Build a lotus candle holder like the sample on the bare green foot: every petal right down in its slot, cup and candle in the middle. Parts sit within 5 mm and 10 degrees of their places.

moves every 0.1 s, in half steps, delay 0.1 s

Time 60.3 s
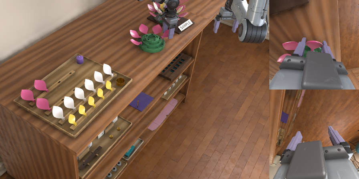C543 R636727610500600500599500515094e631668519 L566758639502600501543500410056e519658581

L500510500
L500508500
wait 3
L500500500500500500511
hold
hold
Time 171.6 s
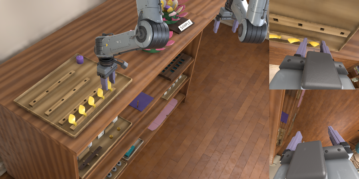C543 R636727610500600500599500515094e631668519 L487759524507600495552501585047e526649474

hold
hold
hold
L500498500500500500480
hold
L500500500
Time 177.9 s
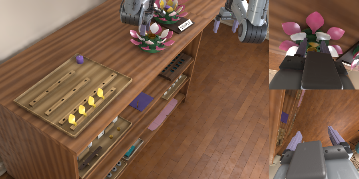C543 R636727610500600500599500515094e631668519 L531751633499600501541500591047e511673548

L502478499
L500460494
L492440482
L480436456
L465460421499502498500
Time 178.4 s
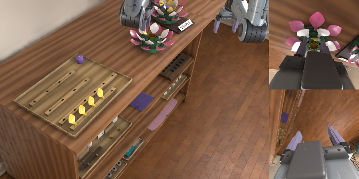C543 R636727610500600500599500515094e631668519 L530739628499600501541500591047e510674540

L455486397497504497500
L449498389497504499500
L450506391499504498500
L450518391499504498500
L453528392497504499500
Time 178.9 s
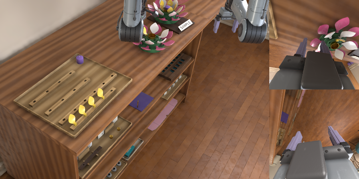C543 R636727610500600500599500515094e631668519 L517738599501600500544499590047e510671510

L452532394497504499500
L452530394497502497500
L453524392498502496500
L453514392499504498500e537458428
L453506392497504499500e540456440
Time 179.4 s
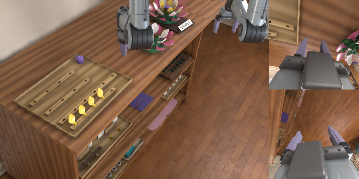C543 R636727610500600500599500515094e631668519 L504745569504600498547500588047e519661487

L451502393497504499500e557458455
L453502392e557462465
L452502390499502498500e531468470
L449502389498504496500e513472473
L448504392497504497500
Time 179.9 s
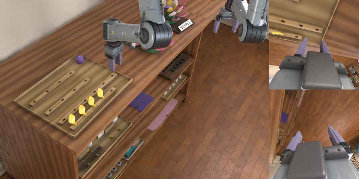C543 R636727610500600500599500515094e631668519 L490746539506600497550500586047e530651477

L454506394497504499500
L456506399499504498500
L459506413499502498500
L469510435e493490488
L482514458497502499500e499500498
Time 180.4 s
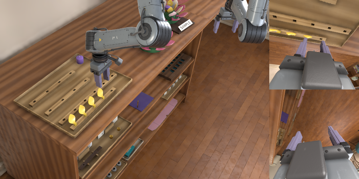C543 R636727609500600500599500515094e631668519 L479748514507600496552500585047e527645470

L493512479
L495506493500500500500
hold
hold
hold
L500500500
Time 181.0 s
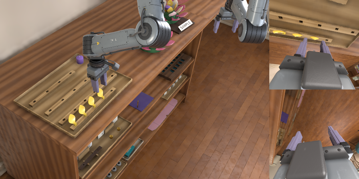C543 R636727610500600500599500515094e631668519 L478749511508600495553500585047e527645470

hold
L502512499
L502524499
L500536500499498503500
L498544501
L500536500
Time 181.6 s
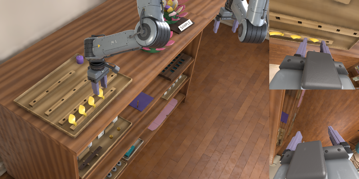C543 R636727610500600500599500515094e631668519 L478755511507600495552501585047e526647472

L500522500
L500512500
hold
hold
L499498498500500500480
